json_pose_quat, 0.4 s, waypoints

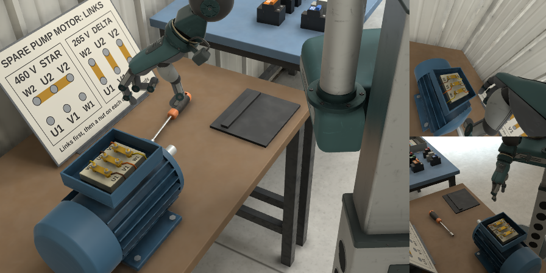R 76 483 294, -2 4 -100, 10 99 4, 41, tips 15 9 117, 15 86 118, 6 44 74. Base. Camera -720 336 868, 77 5 -64, 1 -100 -6
{"arm": {"position": [0.076, 0.483, 0.294], "rotation": [0.012, -0.051, -0.998, -0.020], "gripper": 0.041, "thumb": [0.015, 0.009, 0.117], "index": [0.015, 0.086, 0.118], "middle": [0.006, 0.044, 0.074]}, "base": [0.000, 0.000, 0.000]}

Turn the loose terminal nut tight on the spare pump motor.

{"arm": {"position": [0.081, 0.478, 0.298], "rotation": [-0.001, -0.040, -0.999, -0.003], "thumb": [0.015, 0.008, 0.117], "middle": [0.006, 0.044, 0.073]}, "base": [0.000, 0.000, -0.001]}
